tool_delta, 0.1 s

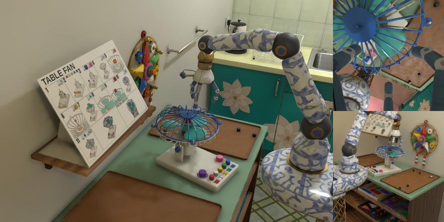R 167 718 1438, -4 100 -5, 43 6 90, 97, tips 0 -61 147, 47 27 147, -47 27 147. Base. Camera 1007, 1 47 88, 100 -2 0

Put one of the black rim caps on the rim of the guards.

R490528502502501491481t500508500i490494500m510494500 B500500500
